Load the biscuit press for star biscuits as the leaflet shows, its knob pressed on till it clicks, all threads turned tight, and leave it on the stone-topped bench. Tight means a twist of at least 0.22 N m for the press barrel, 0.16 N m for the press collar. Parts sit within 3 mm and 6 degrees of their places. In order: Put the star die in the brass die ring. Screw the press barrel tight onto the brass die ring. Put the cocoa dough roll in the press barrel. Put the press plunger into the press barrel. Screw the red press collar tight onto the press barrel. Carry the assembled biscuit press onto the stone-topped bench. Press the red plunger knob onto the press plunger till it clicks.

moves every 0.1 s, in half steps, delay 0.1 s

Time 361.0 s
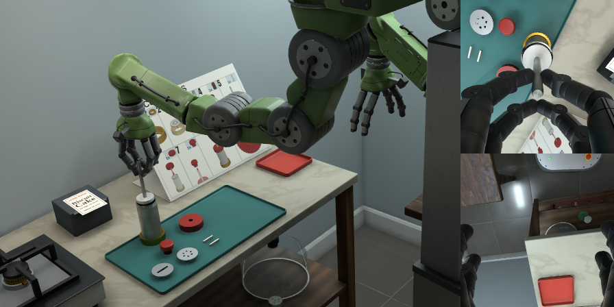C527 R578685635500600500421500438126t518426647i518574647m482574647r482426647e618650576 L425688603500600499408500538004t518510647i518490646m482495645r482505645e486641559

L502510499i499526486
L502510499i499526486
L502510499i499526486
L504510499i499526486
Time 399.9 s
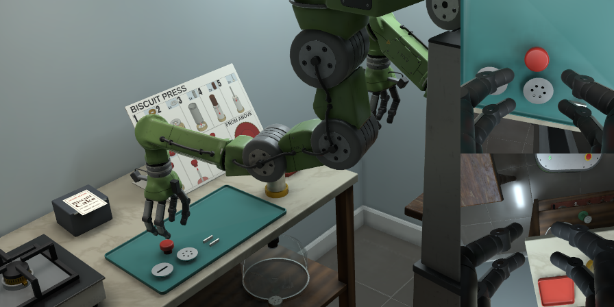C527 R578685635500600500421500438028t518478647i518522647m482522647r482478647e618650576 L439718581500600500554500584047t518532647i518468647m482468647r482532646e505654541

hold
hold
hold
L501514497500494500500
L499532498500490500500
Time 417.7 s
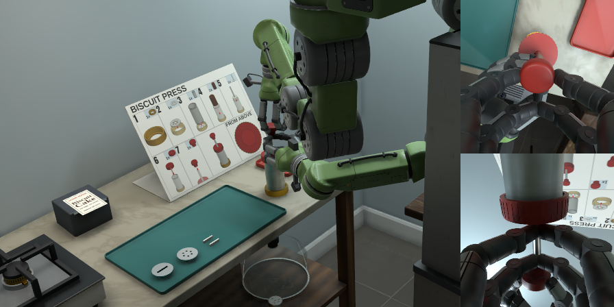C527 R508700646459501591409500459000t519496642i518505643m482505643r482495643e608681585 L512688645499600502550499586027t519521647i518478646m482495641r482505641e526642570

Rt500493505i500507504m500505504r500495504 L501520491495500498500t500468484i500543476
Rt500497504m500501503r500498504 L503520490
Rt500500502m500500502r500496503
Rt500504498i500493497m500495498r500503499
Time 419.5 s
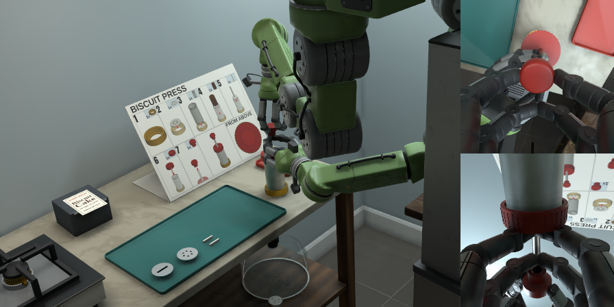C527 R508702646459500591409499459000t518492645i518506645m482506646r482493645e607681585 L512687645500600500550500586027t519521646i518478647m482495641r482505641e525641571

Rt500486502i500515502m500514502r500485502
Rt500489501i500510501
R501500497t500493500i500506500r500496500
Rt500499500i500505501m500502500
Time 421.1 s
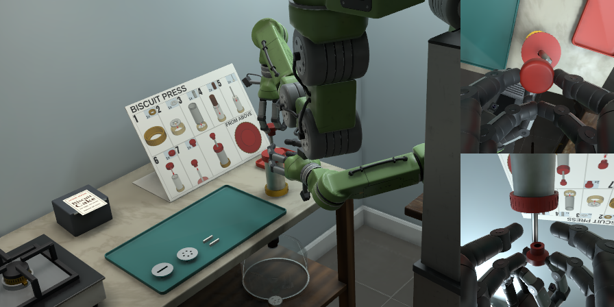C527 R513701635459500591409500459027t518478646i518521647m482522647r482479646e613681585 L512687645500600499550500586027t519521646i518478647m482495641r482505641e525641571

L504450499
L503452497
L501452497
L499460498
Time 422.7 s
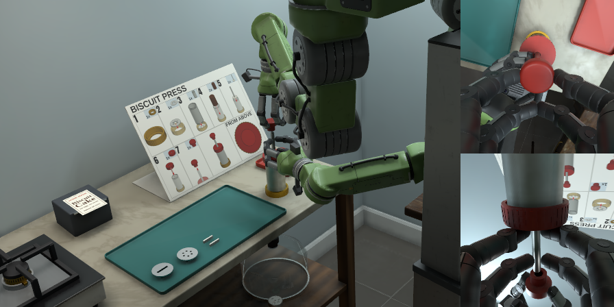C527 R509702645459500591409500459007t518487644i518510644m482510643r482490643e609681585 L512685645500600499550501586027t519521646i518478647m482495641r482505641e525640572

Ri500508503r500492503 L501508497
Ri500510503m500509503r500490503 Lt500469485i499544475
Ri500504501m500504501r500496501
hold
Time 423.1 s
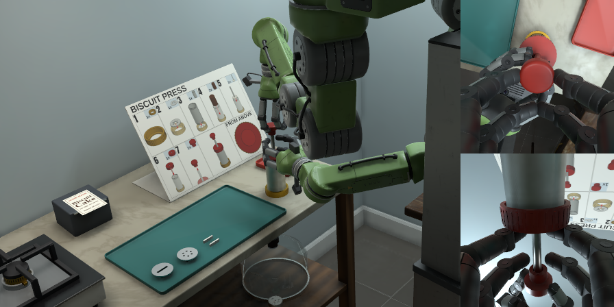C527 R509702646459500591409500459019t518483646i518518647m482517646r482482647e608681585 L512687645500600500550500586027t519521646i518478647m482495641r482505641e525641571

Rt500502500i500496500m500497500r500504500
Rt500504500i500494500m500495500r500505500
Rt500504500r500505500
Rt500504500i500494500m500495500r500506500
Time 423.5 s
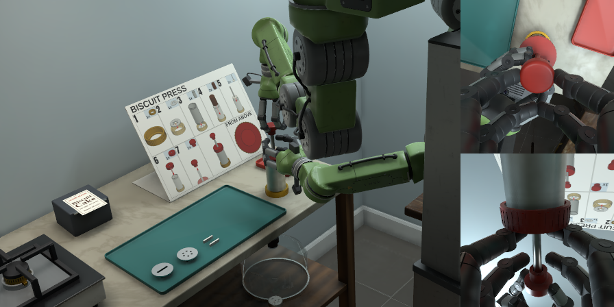C527 R509702646459500591409500459014t518485646i518515647m482515647r482484647e608681585 L512687645500600500550500586027t519521646i518478647m482495641r482505641e525641571

Rt500504500i500494500m500495500r500505500 L501500497
Rt500504500i500494500m500495500r500505500
Rt500499500i500498499m500495500r500503500
Rt500504498i500492496m500493497r500508497 Li499544475
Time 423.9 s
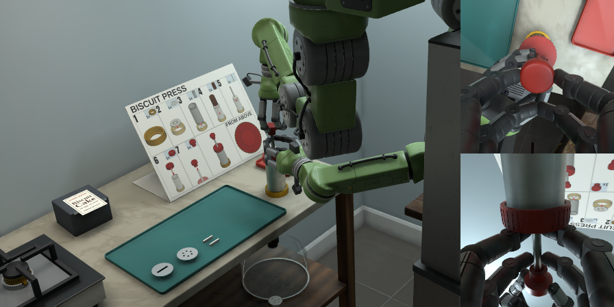C527 R509702646459500591409500459007t518488647i518511648m482511647r482488647e608681585 L512687645500600500550500586027t519521646i518478647m482495641r482505641e525641571

Rt500512494i500481490m500483491r500518491 Li499544475
Rt500520491i500472485m500474485r500528484 Li499544475
Rt500520490i500472484m500473484r500529483 Li499544475
Li499544475
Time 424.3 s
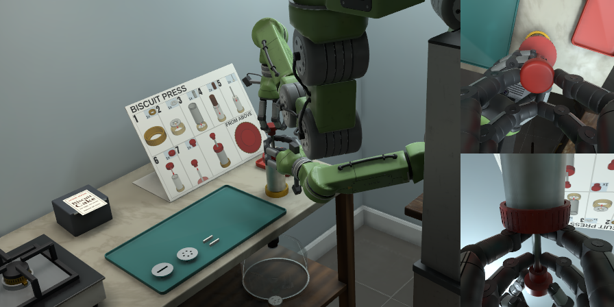C527 R509702646459500591409500459004t518489646i518509646m482510646r482490647e608681585 L512687645500600500550500586027t519521646i518478647m482495641r482505641e525641571

Li499544475
Li499544475
Li499544475
Li499544475
Li499544475
Li499544475
Li499544475
Li499544475
R500492500 L501506497i499544475
R500486500 L501514496i499544475
R500484500 L502514495i499544475
R497480499 L502514493i499544475
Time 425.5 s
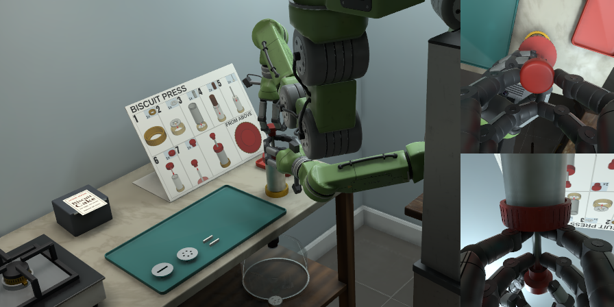C527 R509702646459501591409500459003t518490646i518509646m482509646r482490646e609681585 L512688645500600500550500586027t519521646i518478646m482495641r482505641e526642571

R496476499 L502516493i498544475
R496476499503500501500 L502520493i498544475
Li500544476
R497482499
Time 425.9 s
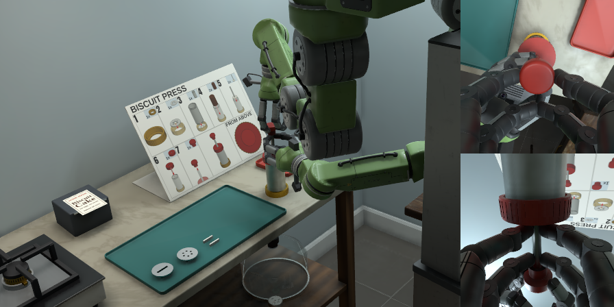C527 R509700646459501591409500459003t519490646i518509646m482509646r482490646e609681585 L512688645499600501550499586027t519521646i518478646m482495641r482505641e526642571

L503524490
hold
hold
R499494498 L503522490
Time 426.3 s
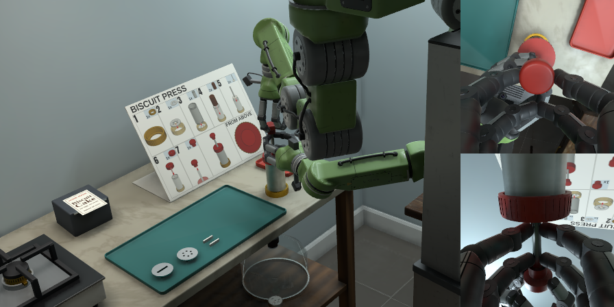C527 R508700646459501591409500459003t519490646i518509646m482509646r482490646e609681585 L512687646499600502550499587027t519521646i518478646m482495641r482505641e526642571

R501502497 L504518492
R503510497 L502514495
R504514499t500514493i500478489m500479489r500522489 L501508497t500476490i500535485m500518490r500482490
Rt500505498i500492497m500493497r500508497 Lt500491497i500513496m500507497r500493497
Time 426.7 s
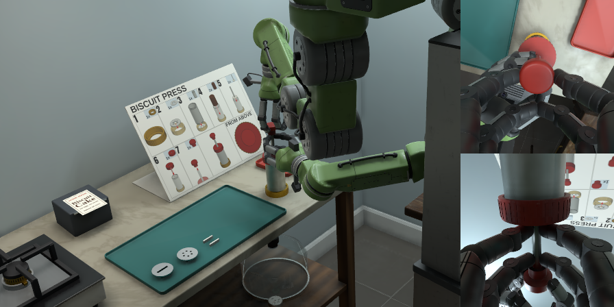C527 R508701646459500591409500459003t519490646i518509646m482509646r482490646e608681585 L512687645499600501550500587027t519521646i518478646m482495641r482505641e526642571

R504508499t500499500i500501500m500501500r500499500 L501504497t500501500i500501500m500499500r500501500
Rt500499500i500501500m500501500r500499500 Lt500501500i500499500
Rt500498500i500502500m500501500r500499500 Lt500502500i500499500m500499500r500501500
Rt500498500i500502500m500502500r500498500 Lt500502500i500499500m500498500r500502500
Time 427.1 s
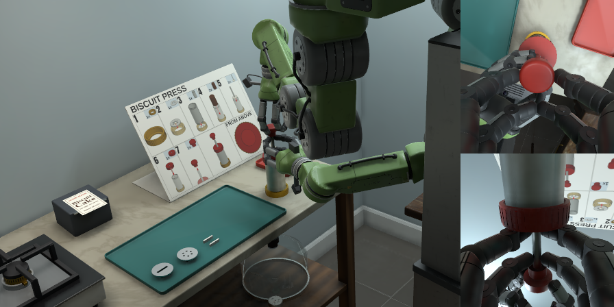C527 R508702646459500591409500459007t519488646i518511647m482511646r482488647e608681585 L512688645500600500550500586031t519523647i518476647m482493642r482507642e526642571

Rt500494500i500507500m500506500r500494500 L501498497t500505499i500495499m500492501r500508501
Rt500491500i500510500m500511500r500489499 Lt500510499i500491499m500481503r500519503
Rt500493500m500509500r500492500 Lt500508500i500493500m500480504r500520504
Lt500503500i500497500m500484503r500516503
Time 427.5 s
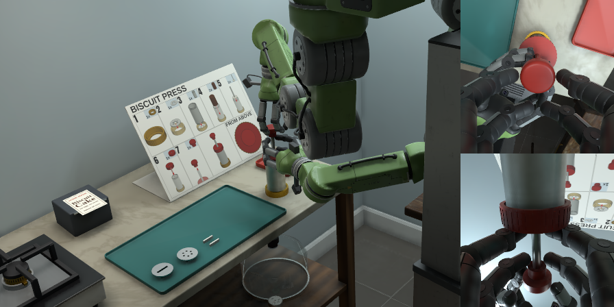C527 R509702646459500591409500459018t519482646i518516647m482516646r482483647e608681585 L512688645500600500550500586041t519528646i518471647m482486643r482514643e525642571

Lm500491502
Lt500499500m500495501r500504501
R502498495t500497500i500503500m500503500r500497500 L501496497t500503501i500498500m500494501r500505501
R511496477t500491500i500509500m500509500r500491500 L501480497t500509500i500492500m500490500r500510500
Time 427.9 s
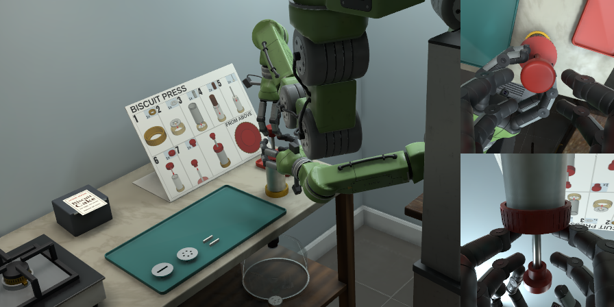C527 R509702646459500591409500459027t519478646i518522647m482522646r482478647e608681585 L512688645500600500550500586048t519532646i518468647m482470646r482530646e526642571

R520492456t500489500i500511500m500511500r500489500 L501460497t500511500i500489500m500488500r500512500
R530488436 L502444499
R534486424 L501442497
R535486421 L501448497
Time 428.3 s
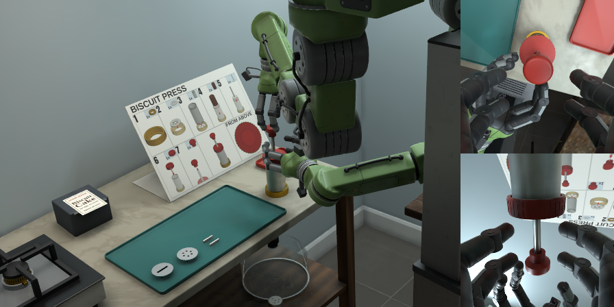C527 R512701638459500591409500459047t519468646i518531647m482531646r482469647e612681585 L512682645500600500550500586067t519542646i518459647m482459646r482541647e525638572

R533486426 L502460499
R525490440 L500478500
R518492455 L499492498
R510496475
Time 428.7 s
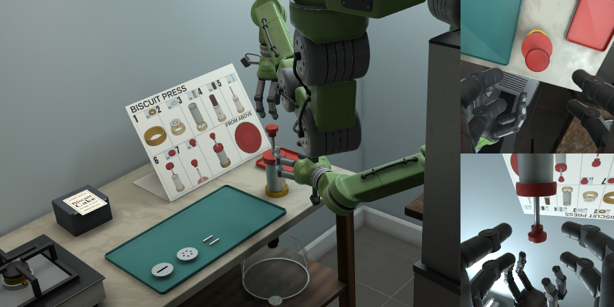C527 R519699624459500591409500459050t519467646i518533647m482533646r482467647e617681586 L512673645500600500550500586070t519543646i518457647m482458646r482542647e525633573

L501498497
hold
hold
hold
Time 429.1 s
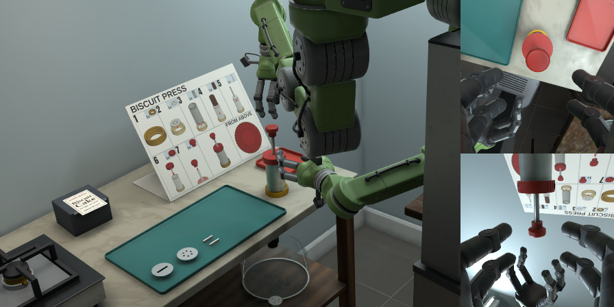C527 R520698621459500591409500459050t519467646i518533647m482533646r482467647e617681586 L512673645500600500550500586070t519543646i518457647m482458646r482542647e525632573

hold
hold
hold
hold
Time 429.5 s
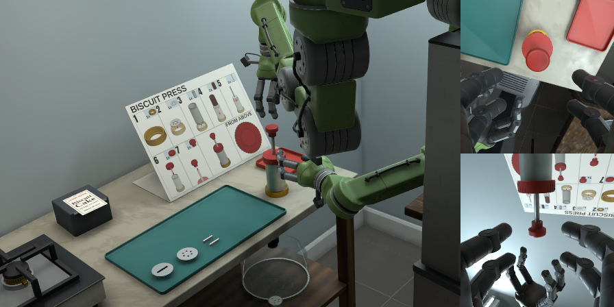C527 R520698621459500591409500459050t519467646i518533647m482533646r482467647e617681586 L512673645500600500550500586070t519543646i518457647m482458646r482542647e525632573

hold
hold
hold
hold
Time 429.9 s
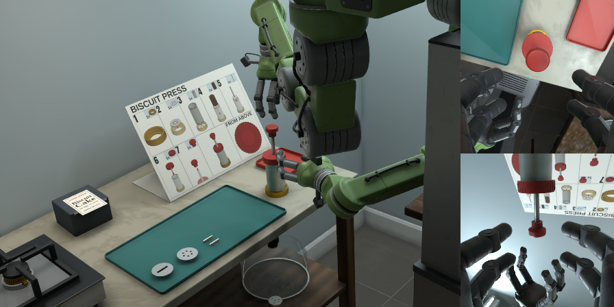C527 R520698621459500591409500459050t519467646i518533647m482533646r482467647e617681586 L512673645500600500550500586070t519543646i518457647m482458646r482542647e525632573

done
